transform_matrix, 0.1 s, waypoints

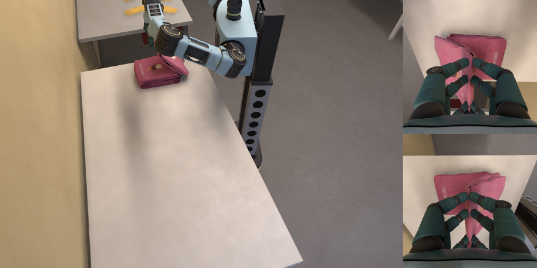R 443 -169 215, 0 0 -100, -96 -28 0, 0, tips 18 -10 129, 19 5 127, -19 7 129, -19 -9 129. L 409 -51 215, 0 0 -100, 96 28 0, 2, tips 19 10 128, 19 -8 128, -19 -9 129, -19 9 128. Base. Camera 211 1177 1057, -1 -62 -78, -100 2 0
right matrix: 0.278 -0.961 -0.001 0.443 -0.961 -0.278 0.003 -0.169 -0.003 0.000 -1.000 0.215; gripper: 0.000; thumb: 0.018 -0.010 0.129; index: 0.019 0.005 0.127; middle: -0.019 0.007 0.129; ring: -0.019 -0.009 0.129
left matrix: -0.278 0.961 -0.002 0.409 0.961 0.278 0.002 -0.051 0.002 -0.001 -1.000 0.215; gripper: 0.002; thumb: 0.019 0.010 0.128; index: 0.019 -0.008 0.128; middle: -0.019 -0.009 0.129; ring: -0.019 0.009 0.128
base: 0.000 0.000 0.000

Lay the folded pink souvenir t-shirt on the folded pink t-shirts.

right matrix: 0.277 -0.961 0.003 0.447 -0.961 -0.277 0.003 -0.168 -0.002 -0.003 -1.000 0.211; thumb: 0.018 0.010 0.118; index: 0.019 -0.021 0.109; middle: -0.019 -0.022 0.109; ring: -0.019 0.022 0.108
left matrix: -0.276 0.961 -0.001 0.415 0.961 0.276 0.002 -0.050 0.002 0.000 -1.000 0.211; gripper: 0.000; thumb: 0.018 -0.009 0.118; index: 0.019 0.020 0.109; middle: -0.019 0.022 0.109; ring: -0.019 -0.020 0.109
base: 0.000 -0.001 -0.001
